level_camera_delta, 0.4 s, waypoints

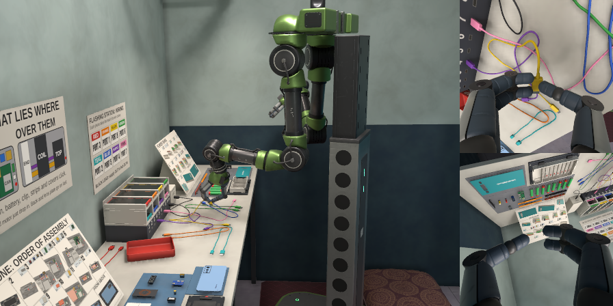R 213 389 2542, -72 68 -16, -4 -26 -96, 19, tips 0 -19 130, 12 17 131, -12 18 130. L -103 658 1903, -38 93 -4, 86 37 35, 7, tips 0 12 129, 12 -12 131, -12 -12 131. Base. Camera 735, -1 23 97, 100 3 0

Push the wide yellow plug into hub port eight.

R500500500500500500499t500500500i500500500m500500499 L451490517474569515493t500487491i500511494m500512493 B500500500
